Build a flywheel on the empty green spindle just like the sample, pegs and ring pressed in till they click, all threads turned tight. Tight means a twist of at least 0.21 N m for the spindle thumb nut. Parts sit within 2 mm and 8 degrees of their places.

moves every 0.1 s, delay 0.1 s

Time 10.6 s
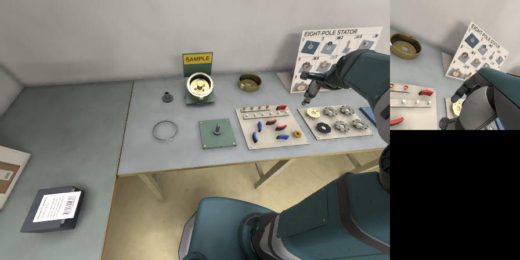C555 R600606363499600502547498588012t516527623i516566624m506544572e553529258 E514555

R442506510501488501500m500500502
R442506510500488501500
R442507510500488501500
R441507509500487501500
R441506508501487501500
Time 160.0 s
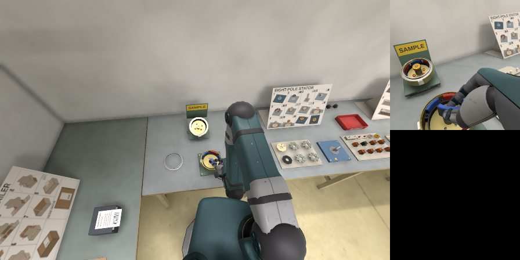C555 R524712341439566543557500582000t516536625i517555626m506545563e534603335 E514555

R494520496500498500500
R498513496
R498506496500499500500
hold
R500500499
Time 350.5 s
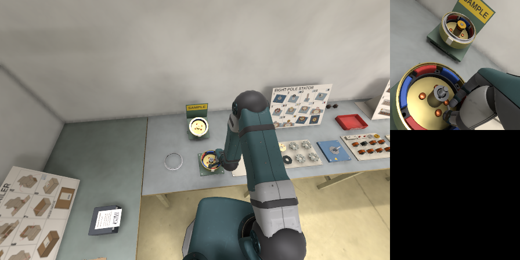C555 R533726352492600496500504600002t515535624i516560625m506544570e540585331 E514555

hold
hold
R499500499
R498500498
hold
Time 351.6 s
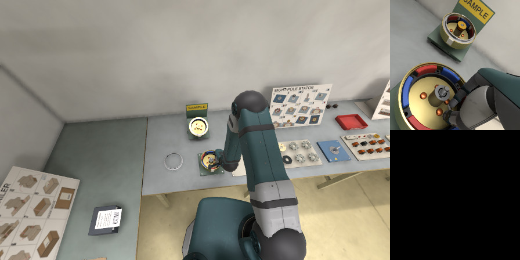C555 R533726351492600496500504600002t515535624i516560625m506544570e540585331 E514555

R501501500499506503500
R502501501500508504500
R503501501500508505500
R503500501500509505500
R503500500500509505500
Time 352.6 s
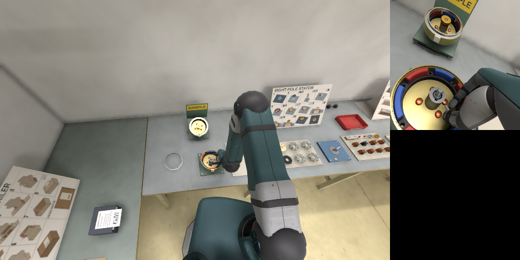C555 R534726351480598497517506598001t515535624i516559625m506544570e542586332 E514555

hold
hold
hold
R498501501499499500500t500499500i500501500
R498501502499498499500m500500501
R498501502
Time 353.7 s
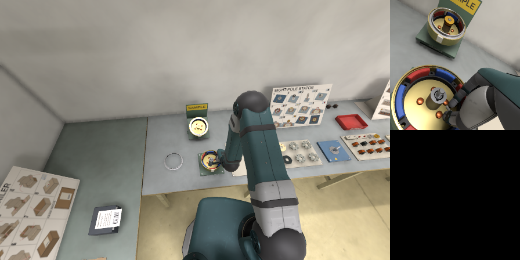C555 R533726351482598496515507599002t515534624i516559625m506543571e541585331 E514555

hold
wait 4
R498501501
hold
hold
hold
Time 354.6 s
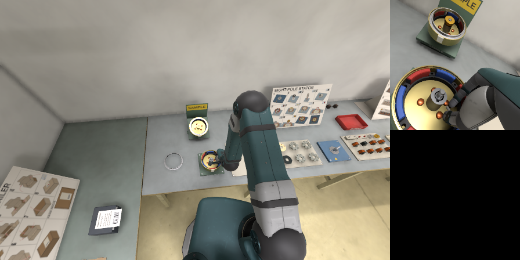C555 R533726352482598496514507599002t515534624i516559625m506543571e541585331 E514555

hold
hold
hold
hold
hold
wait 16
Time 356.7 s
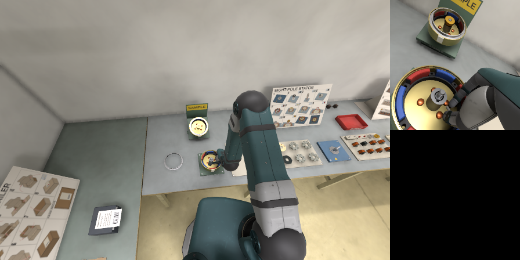C555 R533726352482598496514507599002t515534624i516559625m506543571e541585331 E514555

hold
hold
hold
hold
hold
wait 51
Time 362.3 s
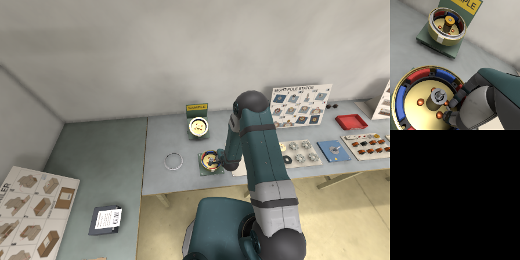C555 R533726352482598496514507599002t515534624i516559625m506543571e541585331 E514555

hold
hold
hold
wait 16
R499501500500496498500t500502500i500499500
R499501500501493495500m500500499
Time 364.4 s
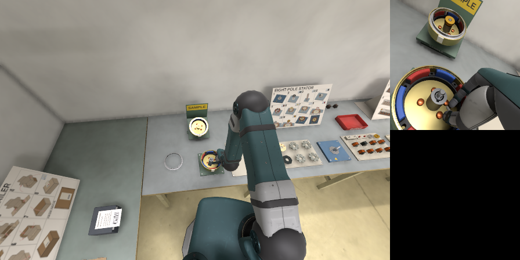C555 R533726352483598496514507599002t515534624i516559625m506543571e541585331 E514555

R500500500501492495500
R500500499501493495500t500498501i500502501m500500502
Ri499503501
R500500500500498499500
Rm500500502
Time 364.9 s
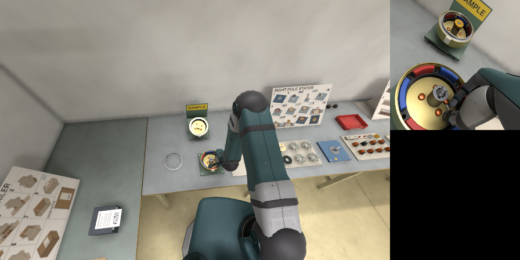C555 R533726351490599496503505600003t515534624i516560625m506543572e541585331 E514555

hold
Ri500499500
hold
hold
Rt500506500i501495500
Ri501495500
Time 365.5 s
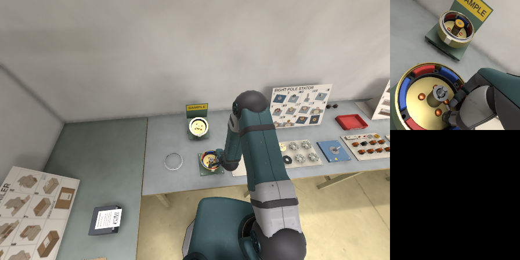C555 R533726351490599496503505600003t515533625i516560626m506543574e541585331 E514555

Rt500506500i501494500
Rt500506500i501494500
Rt500502499i500498499
R500500500t500503498i500497498m500500499
Ri500497498m500500498
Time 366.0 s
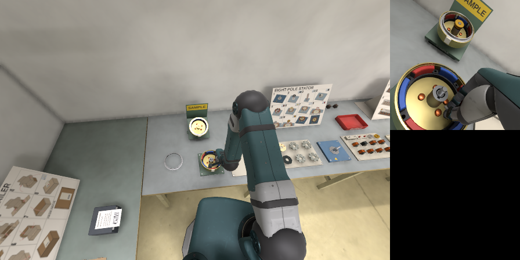C555 R533726352490599496503505600000t515539625i516554626m506543574e541585331 E514555

R500501499502500500500t500503499i500500499m500500497
R500501499503499500500t500503499i500501499
R499502499
R498502499
hold
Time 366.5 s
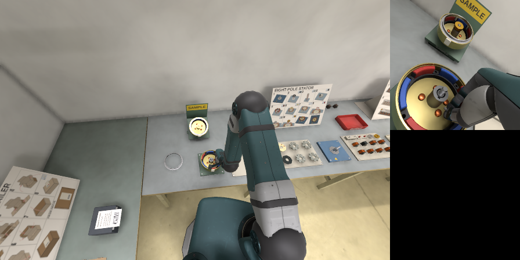C555 R533726352490600498502502600000t515538624i517552626m506543571e540586332 E514555

R498501499
R498501499500499500500
R498501499
hold
hold
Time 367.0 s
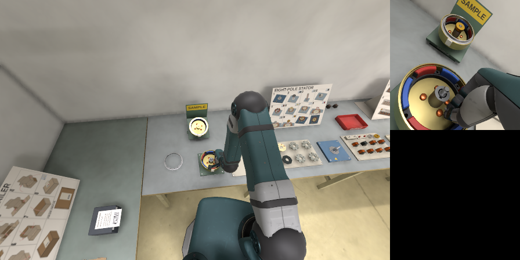C555 R532726351490600498501502600000t515539624i517551625m506543571e540586331 E514555

hold
R499499500t501502500
R500497500t500501500i500501500
R501494501500501500500t500499500i500502501
R502493502t500490500i498513501m500500502
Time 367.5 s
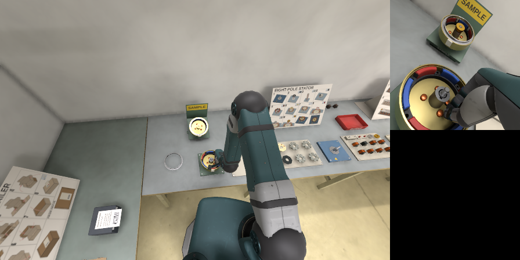C555 R533725351491600498501502600000t515538624i517550625m506543571e540585331 E514555

R501495501t500494500
Ri499509500m500500503
Ri500503499
hold
hold
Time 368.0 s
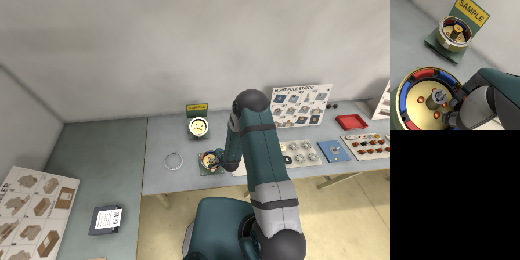C555 R533724351490600498502502600005t515532625i516561625m506543574e540583330 E514555

hold
R501500500498500499500t500501500i500499500
R501501500495499499500t500505499i500497499m500500499
R501501500495499499500t500503500i500498500m499500500
R501500500496499499500t500504499i500498499m500500499
R501500501497500499500i500498500m500500497
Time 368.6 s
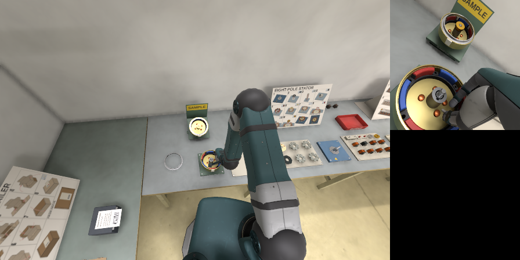C555 R533724351492599493501507600001t515535624i516559625m506543574e541582330 E514555

Rt500501500i500499500m500500501
R500502500t500502500i500499500m500500499
R500504500m500500498
R500505500t500498501i500501501m500500501
R500505500m500500502
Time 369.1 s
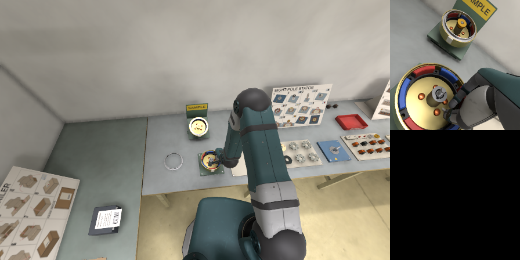C555 R533725351492599491501510600000t515538624i516557625m506543571e541583330 E514555

R500503500501499500500
R501501501502499499500
R501501502503498499500t500499500
R500501503503498499500
R500501502503498499500
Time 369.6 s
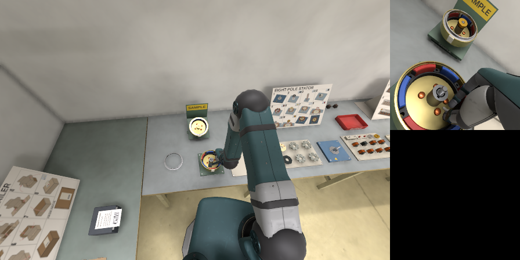C555 R534726352493600494499506600001t515535625i516558625m506543574e541584331 E514555

R500500502503498499500i499502500
R501501502503498499500
R501501502502498498500
R500500501501498499500i500501500
hold
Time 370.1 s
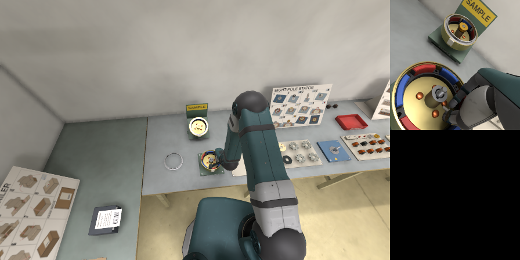C555 R534727353496600498495502600002t515534625i516559625m506543574e541586331 E514555

hold
hold
R501501500501500500500
R502501500501501500500
R502500499501501501500
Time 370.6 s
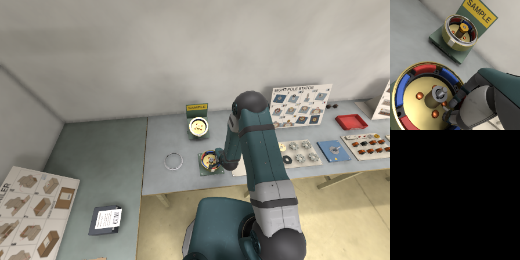C555 R534727353496600499495501600002t515534625i516559625m506543574e541586332 E514555

hold
R501501500
hold
hold
Rt500500499
Rt499506499i500496500
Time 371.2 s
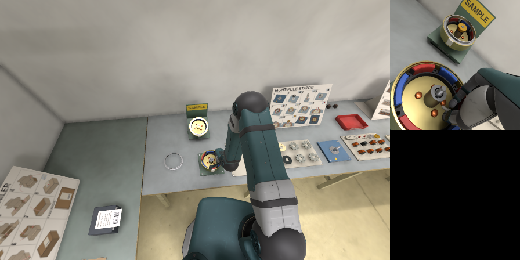C555 R534727353495600499496500600002t515534625i516559625m506543574e541586332 E514555

hold
R500501500500500500500t500504500i501496500
R500501499t500499500i500499500
Rt501499500m500500499
hold
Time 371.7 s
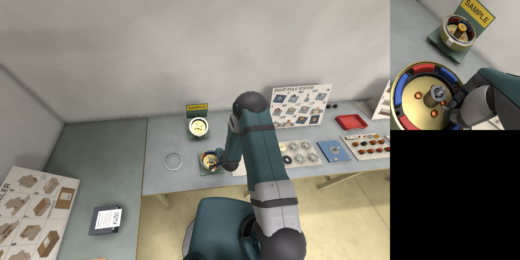C555 R534727353495600500496500600000t515537624i516557626m506543574e541586332 E514555

hold
Rt500502500i500499500m500500499
R500500500
hold
R499499500
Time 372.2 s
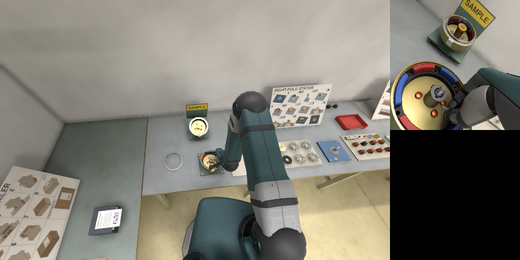C555 R534726353495600500496500600000t515537625i516557626m506544573e541586332 E514555

R499498500
R499497500t500502499i500497499
R500497500
R500498500
hold
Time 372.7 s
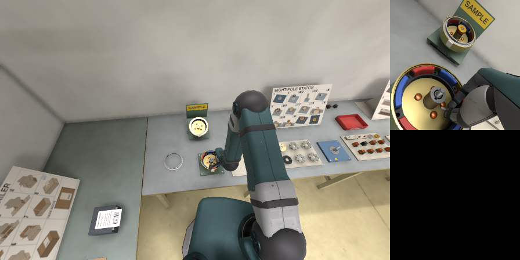C555 R534725353495600499496500600000t515539624i516554625m506544572e541585331 E514555

Rt500502501i500497501m500500502
Ri500497500
R500500500500499500500t500495500i500503500
R499500500501496497500t500495500i499506500
R499500500501493495500
R499499500500492494500
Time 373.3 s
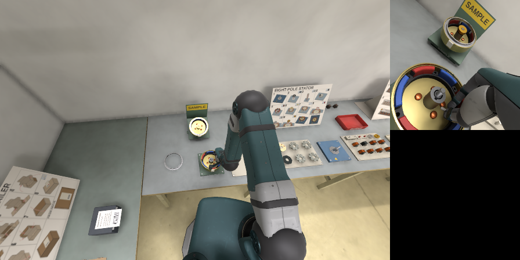C555 R534725353498600500492500600000t515536624i516557625m506544574e540585331 E514555

R499499500500493495500
R499500500500496497500
hold
R500501500
R500503500
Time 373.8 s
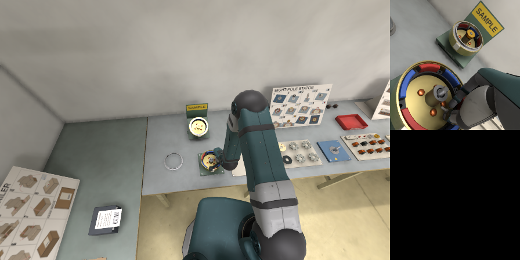C555 R534725353503600500484501599001t515535624i516559626m506544574e540584331 E514555

R500504500
R500504500
hold
hold
hold
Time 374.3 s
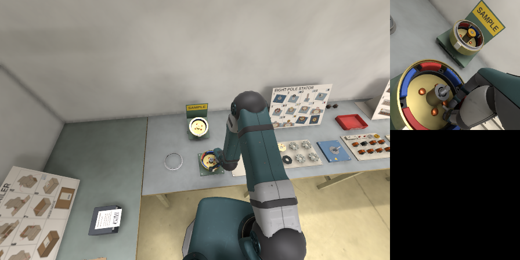C555 R534727353503600500484500599001t515535625i516558626m506544574e540586331 E514555

Rt500506500i501495500
hold
Rt500506500i501494500
Rt500503499i500497499
Rm500500498
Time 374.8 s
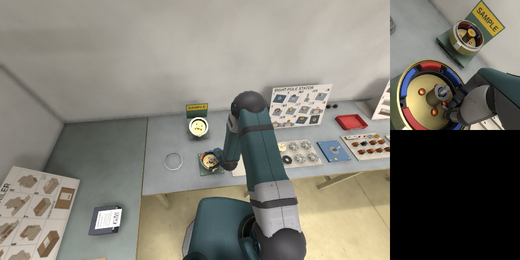C555 R534726353503600500484500599000t515538625i516556627m506544574e540586331 E514555

hold
Rm500500498
hold
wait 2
R499501499500499500500
hold
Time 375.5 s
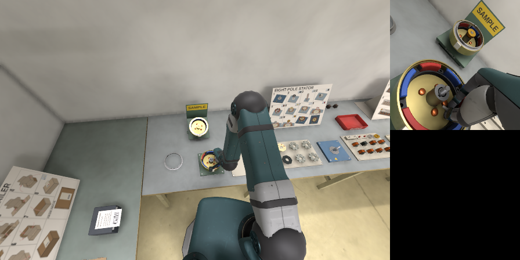C555 R534726353503600500483500599000t515538625i516556626m506544572e539586331 E514555

R499501499
R499501499
R498502499
hold
hold
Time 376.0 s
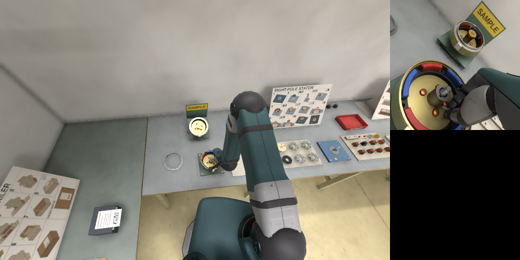C555 R533726353503600501483500599000t514538625i516556626m506544572e539586331 E514555

R500501499t501502499i500498499m500500499
R500500499499499499500t500501500i500499500
R499500500500497498500t500499500i500501500m500500501
R499499501501495496500t500496500i500503500m500500501
R500499501501493495500t500495500i500505500
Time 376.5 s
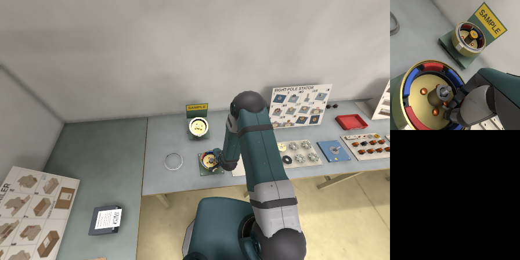C555 R533726353506600501479500598000t514537625i516557626m506544573e539585331 E514555

R500500500501494496500
R499501500500496498500i499502500
R500501500500498499500m500500501
R500501500
R500502500
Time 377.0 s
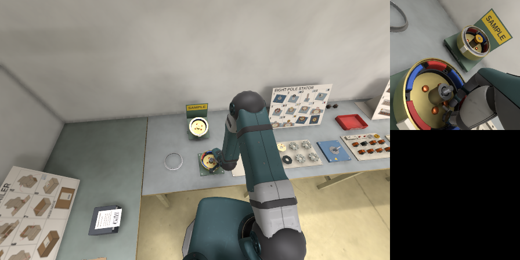C555 R533726353511599503473500596004t514533625i515561626m506544573e539585331 E514555

hold
hold
R500502501497500500500
R501501501494500499500
hold
hold
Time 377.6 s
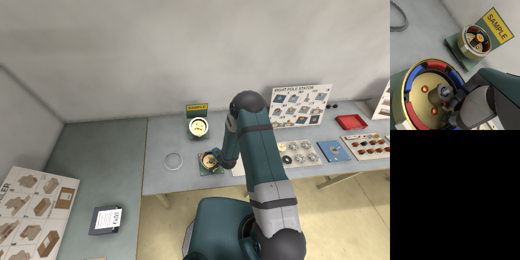C555 R533726354511599498473505596004t515533625i516560626m506544574e539584331 E514555

Ri500501500
hold
hold
R500501499501501501500i500501500
R501501499504501501500
R501500498505501501500
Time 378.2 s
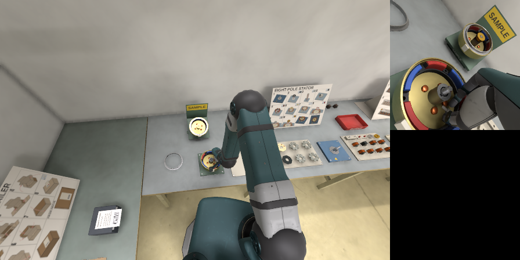C555 R533726354510599499473504596004t515533625i516560625m506544574e539585331 E514555

R501500499504501501500
R500500499502501501500
hold
R500500500t501500500
Ri500499500
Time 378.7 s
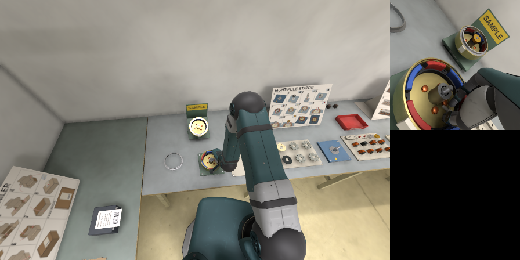C555 R534726353509600504475499597004t515533625i516560625m506544574e539586331 E514555

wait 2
R500501500501500500500t500504499i500498499
R500501500502499499500t500506499i500497499m500500498
R501501499m500500497
Rm500500497
Ri500499500m500500497
